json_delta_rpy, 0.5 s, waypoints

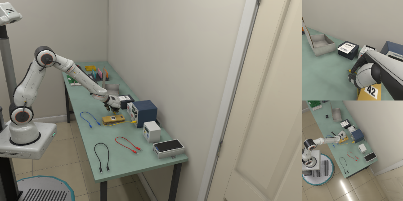R 499 430 50, -23 36 -90, 81 58 2, 0, tips 24 64 174, 22 94 178, 9 62 105, -15 57 94, -30 55 85. Base. Camera 762 -1201 962, 3 90 -44, 100 1 9

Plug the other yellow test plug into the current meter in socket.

{"arm": {"position": {"x": 22.9, "y": 14.1, "z": -11.4}, "rotation": {"roll": 0.1, "pitch": -0.7, "yaw": 2.3}, "thumb": {"thumb_x": 0.0, "thumb_y": 0.3, "thumb_z": -0.3}, "index": {"index_x": -0.3, "index_y": 0.6, "index_z": 0.2}, "middle": {"middle_x": -0.1, "middle_y": -0.4, "middle_z": -0.6}, "ring": {"ring_x": -0.2, "ring_y": 0.2, "ring_z": -0.3}, "little": {"little_x": 0.1, "little_y": 0.3, "little_z": -0.7}}}
